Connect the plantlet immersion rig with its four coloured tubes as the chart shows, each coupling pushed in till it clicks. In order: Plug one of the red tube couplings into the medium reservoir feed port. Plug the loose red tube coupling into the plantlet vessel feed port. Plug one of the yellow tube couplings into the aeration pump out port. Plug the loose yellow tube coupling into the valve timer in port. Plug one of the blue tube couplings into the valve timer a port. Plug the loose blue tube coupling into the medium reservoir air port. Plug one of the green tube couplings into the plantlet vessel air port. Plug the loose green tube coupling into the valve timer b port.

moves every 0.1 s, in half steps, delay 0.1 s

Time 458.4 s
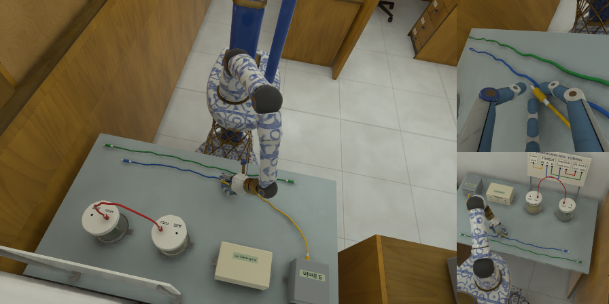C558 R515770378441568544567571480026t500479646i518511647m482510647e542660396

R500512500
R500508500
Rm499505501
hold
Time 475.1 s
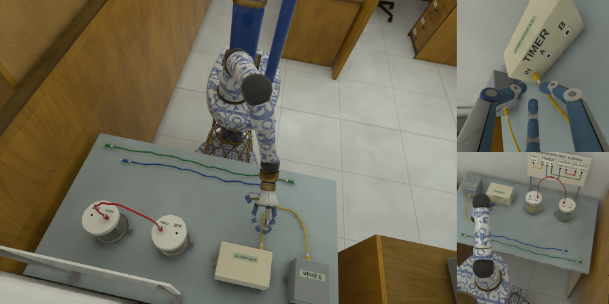C558 R553756325499552414498585552025t500480646i518510647m482511646e526649398

R496506549505460503500e421492507
R496508549505460503500e419496510
R498508550507458504500e420498513
R497506547507460504500
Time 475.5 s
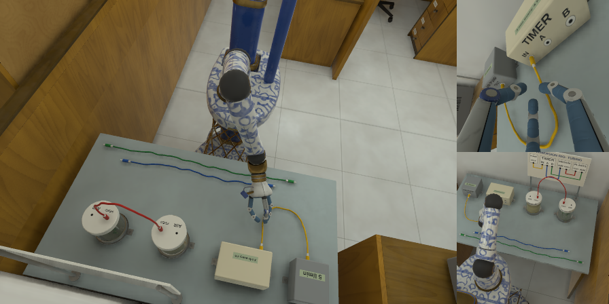C558 R553757334518555418483583552025t500480646i517510647m482511646e514647399

R497506547505460503500
R497506547505460503500
R497508547507460504500
R496508549507460504500
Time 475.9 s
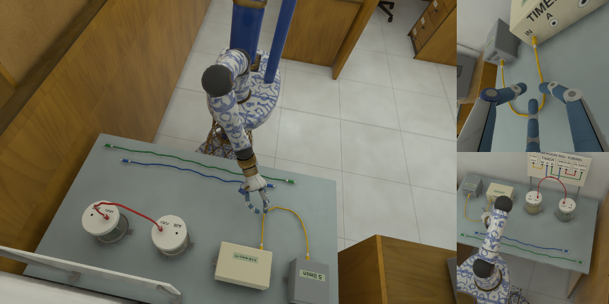C558 R553758344538558428466581548025t500480646i517510647m482511646e501646403

R496508549508460502500e421512527
R497508547508458502500e414520531
R497508547507458504500e407530535
R499508548507460504500e396546543
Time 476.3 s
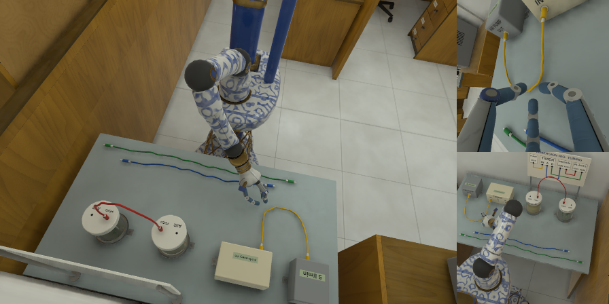C558 R554759355555563444452578540025t500480646i517510647m482511646e488647408

R499508548508460502500e383570552
R500508547508460502500
R498508546505460503500
R498508543505460503500
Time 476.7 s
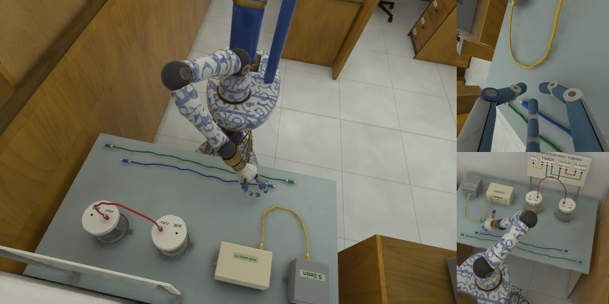C558 R554761365566566465440575528025t500480646i517510647m482511646e467659417

R498508543506462501500
R501510538506468501500
R502514532506474501500
R502516520503482502500
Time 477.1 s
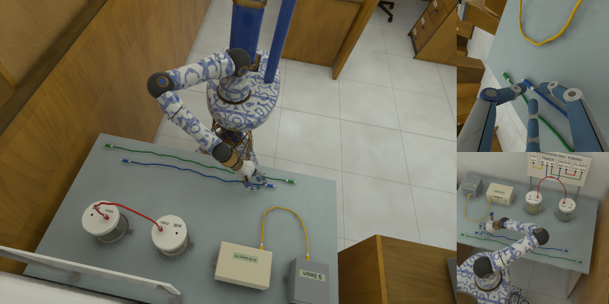C558 R554762375571569487432573511025t500480646i517510647m482511646e452684428

R500514512502490501500
R501508505
hold
hold
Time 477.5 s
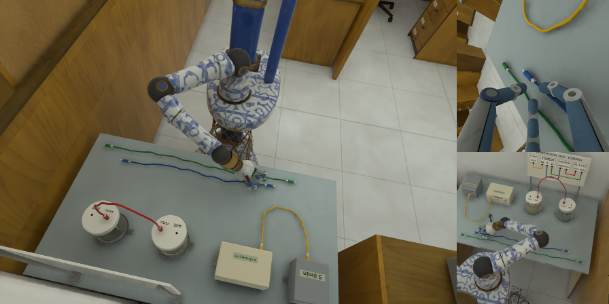C558 R554765378572569492431572508025t500480646i517510647m482511646e452686428

R518502497
R536506494499500497500e520502470
R545508492499502497500e526504464
R540508491e525500466
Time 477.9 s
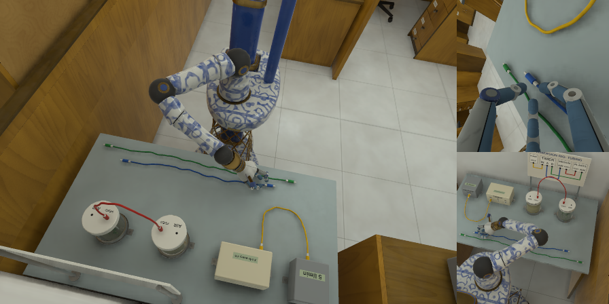C558 R559766377572568492432573508025t500480646i517510647m482511646e455686423

R525510494
R510514499
R502516501
R500516500
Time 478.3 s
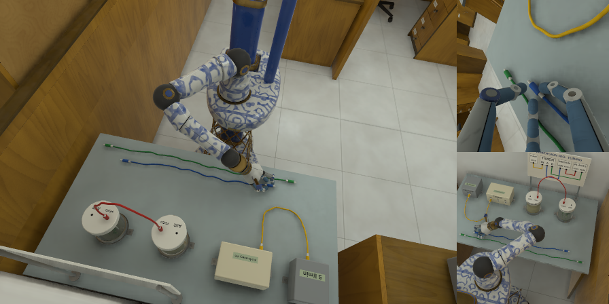C558 R564768376573568491432573509025t500480646i517510647m482511646e458687419

R500514500
R499512502
Ri501502500m500501501
Rm499503502
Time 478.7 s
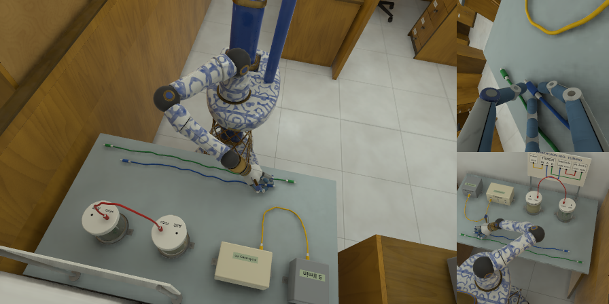C558 R563770376573568491432573508022t500480646i518507646m483508645e458688419

R501506498i500505501m499504502
Ri500506501m498505502
Rt500499500i489497501m511497500
Ri480493494m520493493
Ri482493494m519493493
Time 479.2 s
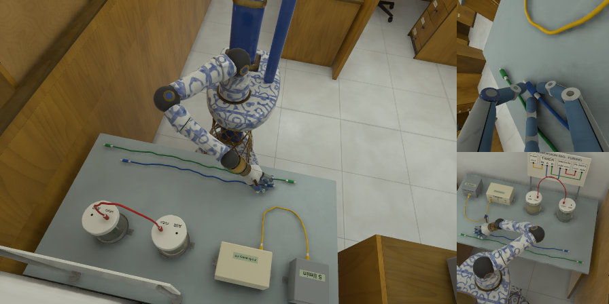C558 R563771376573568491432573508017t500479646i514505646m487505646e458688419

Ri489498496m512497495
Ri490501497m512499496
Ri490502497
hold
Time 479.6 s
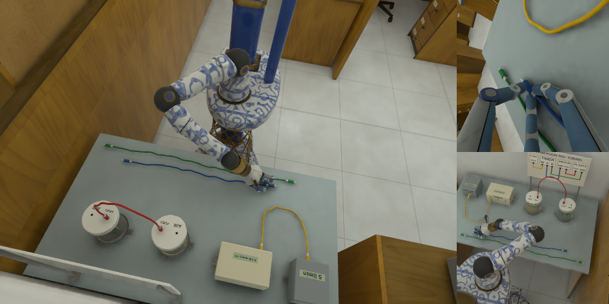C558 R564771376573568491432573508011t500479646i510502646m491502646e458689419

hold
hold
hold
R500494500
R500486500
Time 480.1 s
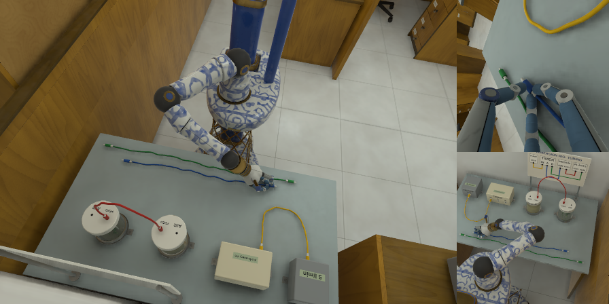C558 R564771376573568491432573509011t500479646i510502646m491502646e458689419

R499470495
R495458488e491488511
R495458485e491490511
R497466489
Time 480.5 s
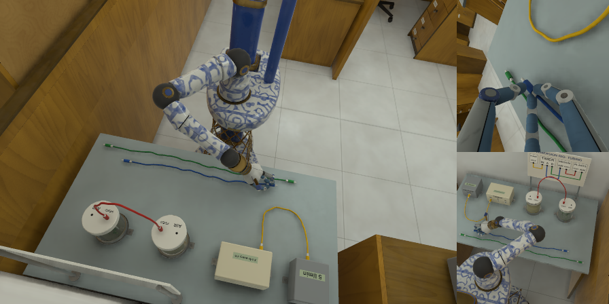C558 R563765374572568491432573509011t500479646i510503647m491503646e457686420

R500480493
R499494497
hold
hold
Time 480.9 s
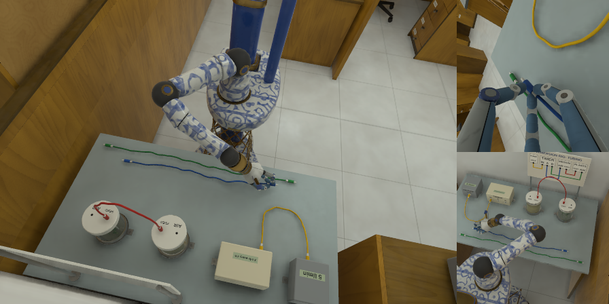C558 R562761373572568491432573508011t500479646i510503647m491503646e457684421

hold
R498498496500504500500
R494498490500510500500
R491500483500518500500
R488500477500526500500
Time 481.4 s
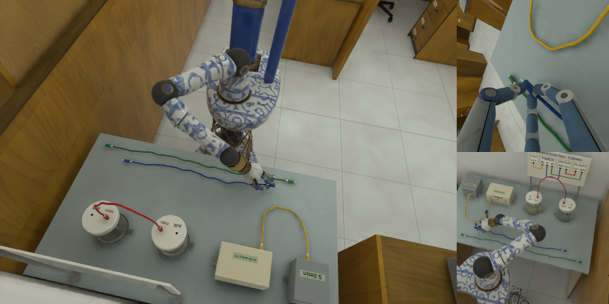C558 R562761371572568486433573513011t500479646i510503647m491503646e457681420

R484500472502532501500
R483498466502538501500
R482498464499540502500e587378459
R481496461499540502500e598392460
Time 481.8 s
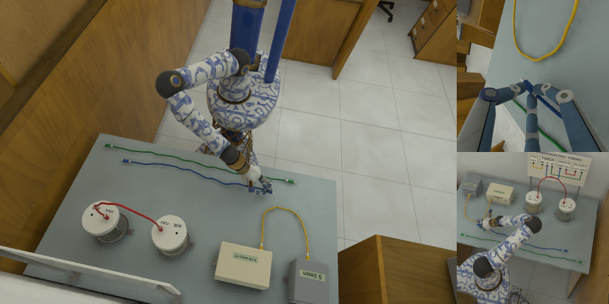C558 R558761364566569470439573531011t500479646i510503647m491503646e468661414

R478496459501540503500e586422469
R481494461501540503500e578442474
R481498461501540503500e574456477
R483498462499540502500e573464478
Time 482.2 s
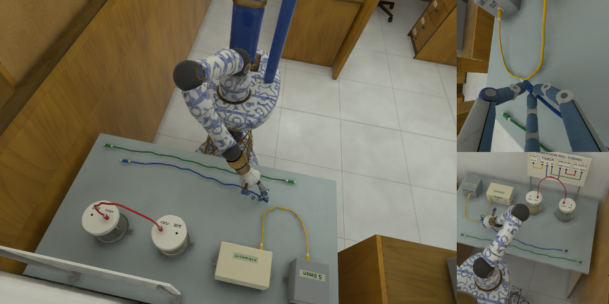C558 R554761356554570453449571548011t500479646i510503647m491503646e484649409

R483498462499540502500e571470482
R484500465501540503500e569476483
R485500466502540501500
R486498464502540501500e555488486
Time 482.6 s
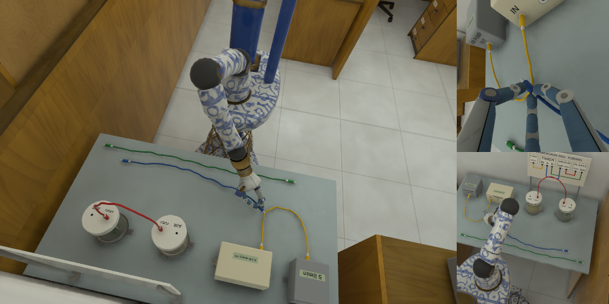C558 R549761347538571440465571561011t500479646i510503647m491503646e497644406

R486500464502540501500e549494487
R486502464502540501500e552496487
R486500464503540502500e558496488
R487500462502542504500
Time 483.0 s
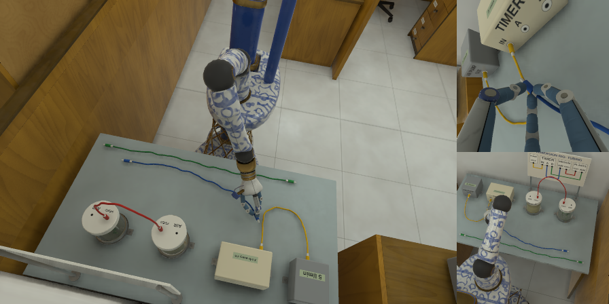C558 R546762340521572434481570569011t500479646i510503647m491503646e504643404

R489500463502540501500
R487502462502540501500
R486506461502538501500
R490508459502534501500
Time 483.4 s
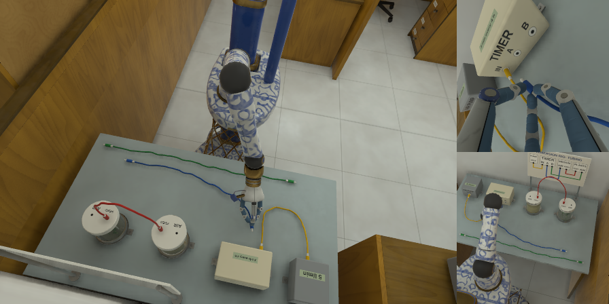C558 R542762332501573431501569573011t500479646i510503647m491503646e516643402

R490512459502526501500
R492516463502518501500
R494518471500510500500
R496516479
